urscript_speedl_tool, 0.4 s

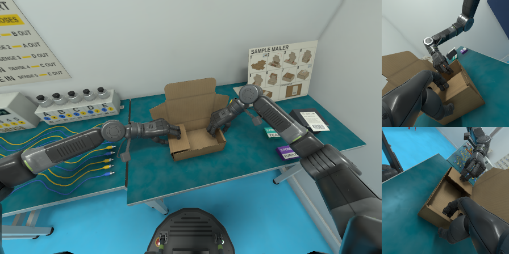R 128 522 372, 5 100 4, -98 5 -21, 25, tips 15 27 125, 24 67 125, 6 67 125, -10 40 66, -21 39 60. L -79 492 318, 42 89 19, -85 46 -25, 39, tips 15 -19 124, 24 -74 125, 6 -74 125, -10 -40 64, -21 -39 58. Base. Head 0 47. Camera 570, 0 79 61, 100 0 0

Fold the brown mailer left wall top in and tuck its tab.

speedl(in_tool([0.001, -0.001, 0.001, 0.00, 0.00, 0.00]), a=5) # right
rq_move(190) # right
set_thumb([0.000, 0.000, 0.000]) # right
set_index([0.000, 0.000, 0.000]) # right
set_middle([0.000, 0.000, 0.000]) # right
set_ring([0.000, 0.000, 0.000]) # right
set_little([0.000, 0.000, 0.000]) # right
speedl(in_tool([-0.001, -0.001, 0.021, -0.60, 0.12, 0.01]), a=5) # left
rq_move(168) # left
set_thumb([0.000, -0.003, -0.001]) # left
set_index([0.000, 0.005, 0.000]) # left
set_middle([0.000, 0.004, 0.001]) # left
set_ring([0.000, 0.000, 0.000]) # left
set_little([0.000, 0.000, 0.000]) # left
set_base([0.000, 0.000, 0.000])
set_head([0.00, 0.00])
